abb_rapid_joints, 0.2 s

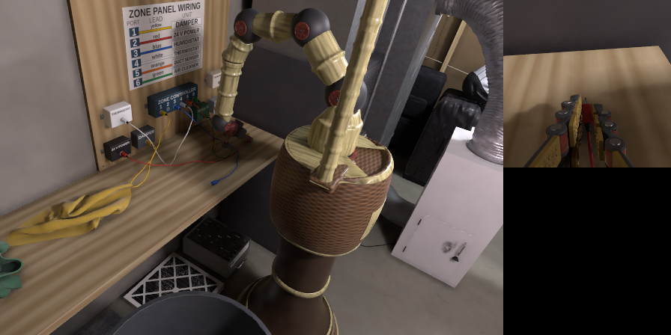R joints 3 46 45 82 95 -53 -8, 503 -248 889, -4 -80 -60, -100 5 -1, 13. Torso joints 421. Base. Camera -228 1006 1738, 39 -72 -58, -83 -55 12
MoveAbsJ [3.4,45.9,44.6,82.0,94.6,-53.1,-8.5], vmax, fine, tool0;
g_MoveTo 12.8;
Set_torso [420.7];
Set_base [0.0,0.0,0.0];

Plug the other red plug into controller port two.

MoveAbsJ [3.2,45.1,44.7,82.8,94.5,-53.2,-8.9], vmax, fine, tool0;
g_MoveTo 0.0;
